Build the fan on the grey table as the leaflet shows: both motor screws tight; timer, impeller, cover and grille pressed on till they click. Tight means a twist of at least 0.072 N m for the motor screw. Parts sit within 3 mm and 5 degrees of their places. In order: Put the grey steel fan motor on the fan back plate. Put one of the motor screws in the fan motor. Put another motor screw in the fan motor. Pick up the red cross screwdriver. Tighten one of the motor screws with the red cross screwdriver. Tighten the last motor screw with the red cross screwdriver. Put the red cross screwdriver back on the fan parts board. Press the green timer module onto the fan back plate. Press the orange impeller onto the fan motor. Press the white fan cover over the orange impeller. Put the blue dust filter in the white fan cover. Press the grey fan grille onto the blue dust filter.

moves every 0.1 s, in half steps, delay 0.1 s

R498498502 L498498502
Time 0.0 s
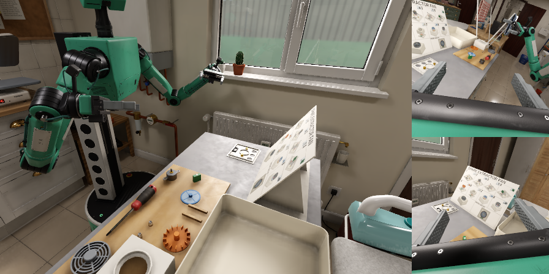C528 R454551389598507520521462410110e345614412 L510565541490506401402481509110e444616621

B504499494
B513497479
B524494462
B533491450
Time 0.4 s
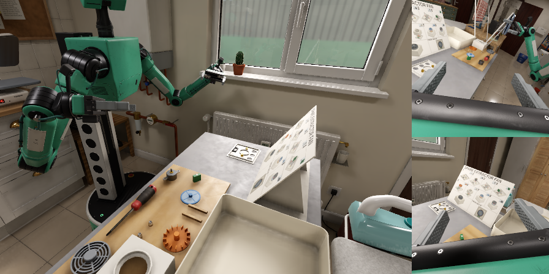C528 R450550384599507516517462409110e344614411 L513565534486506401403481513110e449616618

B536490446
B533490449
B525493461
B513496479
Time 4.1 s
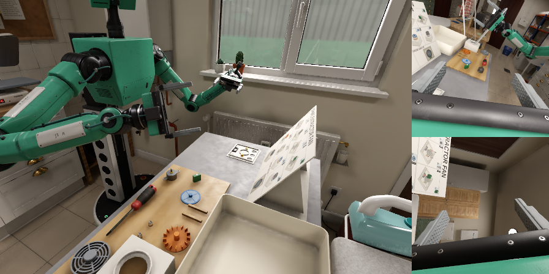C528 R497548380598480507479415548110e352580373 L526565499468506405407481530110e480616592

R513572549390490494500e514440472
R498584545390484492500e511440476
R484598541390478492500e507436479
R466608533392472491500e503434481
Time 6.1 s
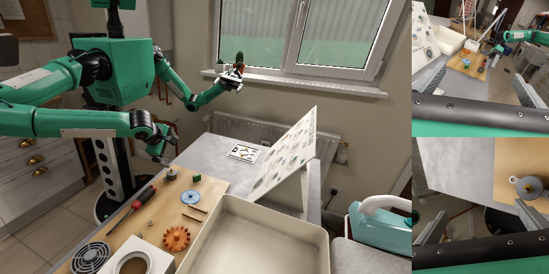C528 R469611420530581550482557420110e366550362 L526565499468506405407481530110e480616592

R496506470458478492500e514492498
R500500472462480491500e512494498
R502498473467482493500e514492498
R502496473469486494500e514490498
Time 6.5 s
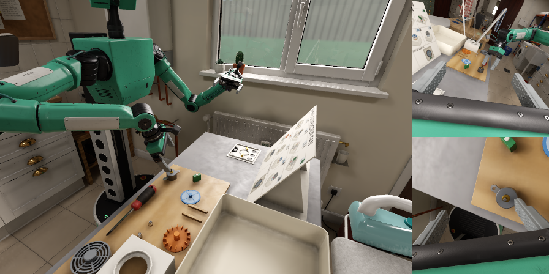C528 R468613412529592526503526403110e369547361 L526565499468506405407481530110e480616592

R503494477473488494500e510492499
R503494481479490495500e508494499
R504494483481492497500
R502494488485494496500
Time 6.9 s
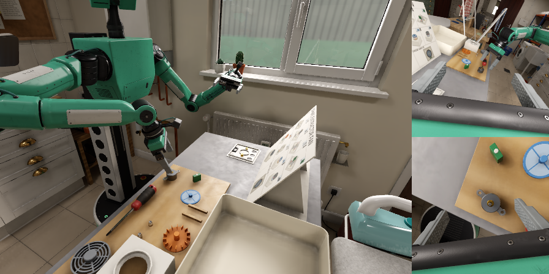C528 R469613407531594512512509401110e370545361 L527565499468506405407481530110e480616592

R501494492490496497500
R499494496
hold
hold
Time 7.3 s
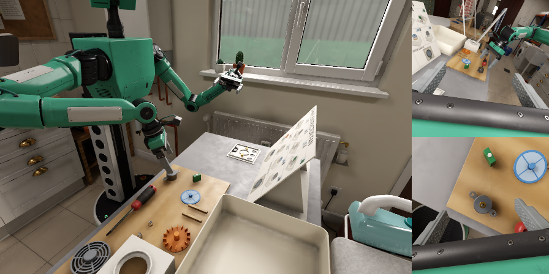C528 R470612404532595505515500401110e370545361 L526565499468506405407481530110e480616592

hold
hold
hold
R499496504
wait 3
R498508500498500498462
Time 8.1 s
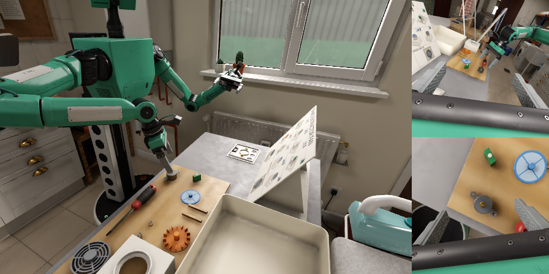C528 R470611405532595505515501401110e370545361 L526565499468506405407481530110e480616592

R500520498498502498460
R500532498500502500460
R500542500500500500500
R500546502
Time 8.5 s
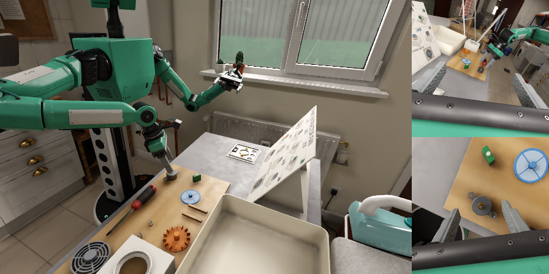C528 R470616404532595505514500401062e371546361 L526565499468506405407481530110e480616592

R498542502
R498530502
R498518500e510502501
R498508502e508496499
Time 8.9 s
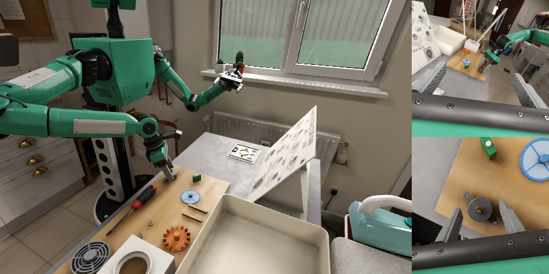C528 R470625404532595504515500401062e373549361 L527565499468506405407481530110e480616592

hold
R498498502
R500498502500500500460
R500498502500500500460
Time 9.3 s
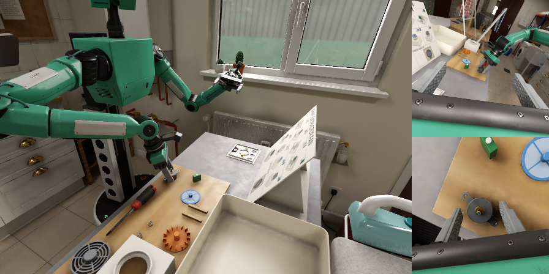C528 R470627404532594504515500401062e373548361 L526565499468506405407481530110e480616592

R498496502500500500460
R498496502500500500461
hold
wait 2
R498482502
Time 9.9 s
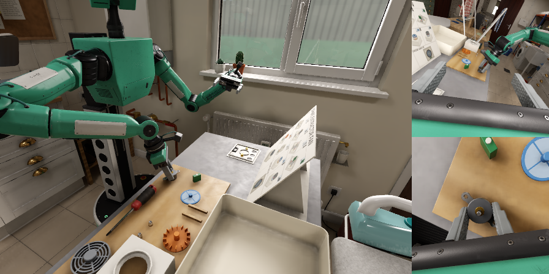C528 R470627404532595505515500401039e373548361 L526565499468506405407481530110e480616592

R501464504
R514448512498498500500
R534444525498496500500
R561462544500494500500
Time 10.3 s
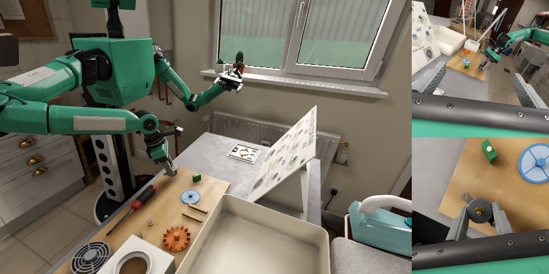C528 R471620405532595504515499401039e374547361 L526565499468506405407481530110e480616592

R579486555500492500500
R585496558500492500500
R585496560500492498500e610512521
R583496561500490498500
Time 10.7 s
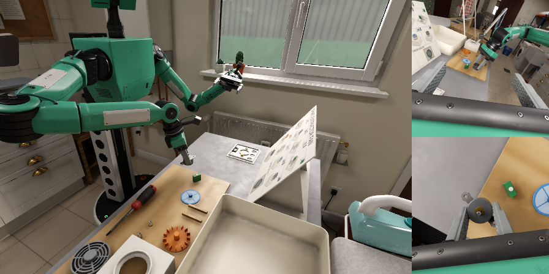C528 R488616415531595506521500402039e394550363 L527565499468506405407481530110e480616592

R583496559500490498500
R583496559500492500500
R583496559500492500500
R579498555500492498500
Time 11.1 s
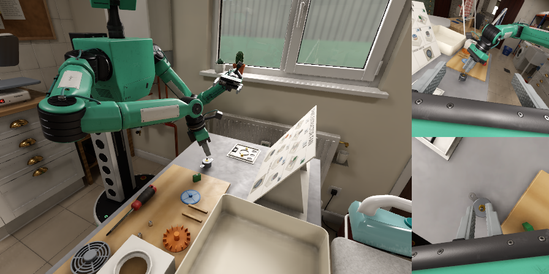C528 R507615428531595508527500404007e416553369 L526565499468506405407481530110e480616592

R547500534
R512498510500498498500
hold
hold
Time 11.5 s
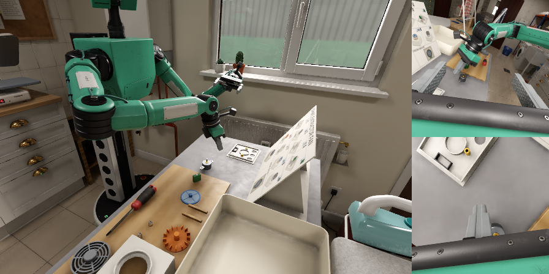C528 R519615436531595509531499405000e428554375 L527565499468506405407481530110e480616592

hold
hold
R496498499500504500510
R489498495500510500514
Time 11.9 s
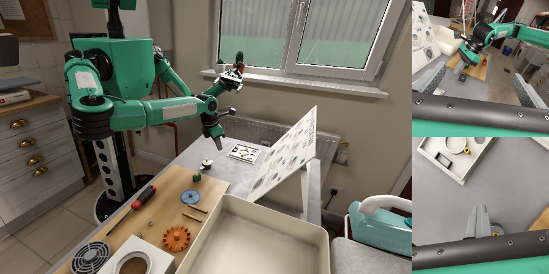C528 R519615435531595510531499405000e428554375 L527565499468506405407481530110e480616592

R485498492500518500500
R480500487500524498513
R475502483500528498500
R473502484500530500512
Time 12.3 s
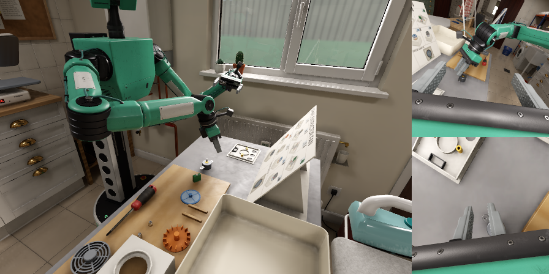C528 R515616433533594504516499401027e424555373 L527565499468506405407481530110e480616592

R473500484502532500500
R473500482502532498512
R473500484500532498500
R474500486500530500508
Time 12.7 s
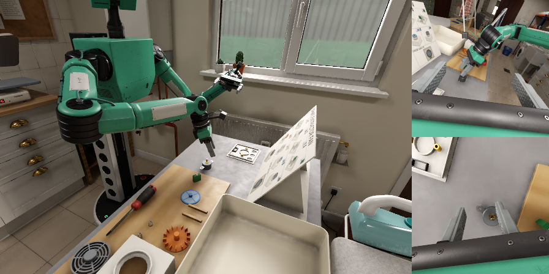C528 R509616429535594497492500400051e419556371 L527565499468506405407481530110e480616592

R478500487500526500500
R482500488500522500503
R487500492500516500500
R489500495500510500500
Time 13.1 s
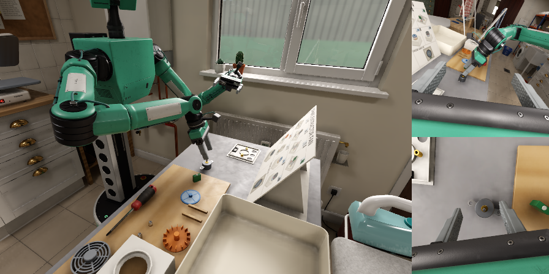C528 R505616426534594491474500403062e417556371 L527565499468506405407481530110e480616592

R494498499
hold
hold
hold
R498498500500496500500
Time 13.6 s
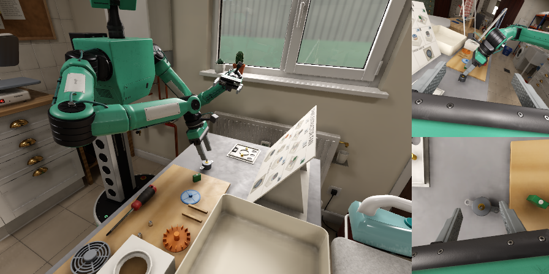C528 R504616425534594490470500405062e417557370 L527565499468506405407481530110e480616592

R498498500500490500500
R498498502500482498500e495492497
R498500502498474498500
R500498502498470500500
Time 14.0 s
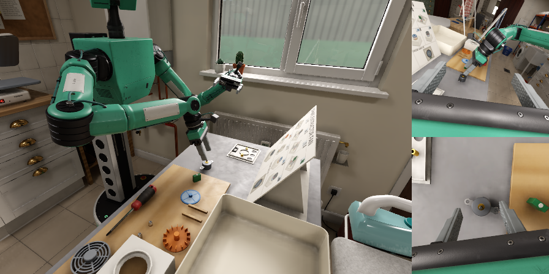C528 R504617425535593493480500402062e415555369 L527565499468506405407481530110e480616592

R498498500500468500500
R498500500500466500500
R498502500500468498500
R498512502500472498500
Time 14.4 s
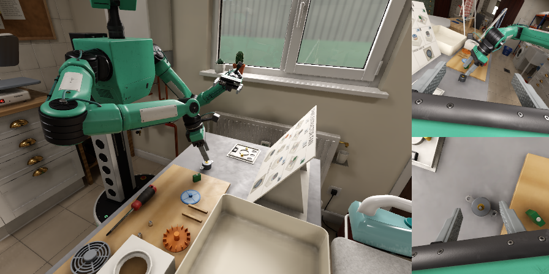C528 R504617425535594501505499400062e412555368 L526565499468506405407481530110e480616592

R498526502500478500500
R498540500
R498548502
R498540502e507512505
